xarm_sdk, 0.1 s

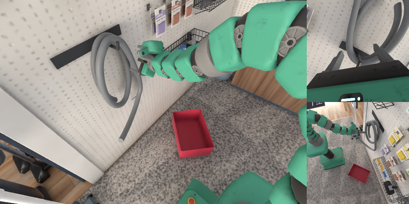R 678 -208 1052, 94 -9 -33, -16 75 -65, 90. Camera 230 136 1444, 46 -42 -78, -74 -67 -7
arm.set_servo_cartesian([677.5, -208.4, 1051.9, -117.2, 43.4, -114.7])
arm.set_gripper_position(695)

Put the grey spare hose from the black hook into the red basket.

arm.set_servo_cartesian([682.5, -220.9, 1054.0, -105.6, 42.9, -102.6])
arm.set_gripper_position(665)
